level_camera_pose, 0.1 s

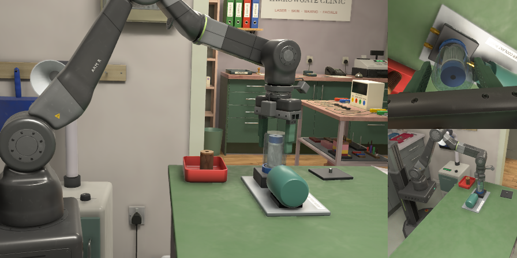R 211 243 1080, 0 100 -1, 64 0 -77, 70. Camera 352, 1 19 98, 100 -3 0
R553561520500600499564500423070

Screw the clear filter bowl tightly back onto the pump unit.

R553560520500600499564500423110
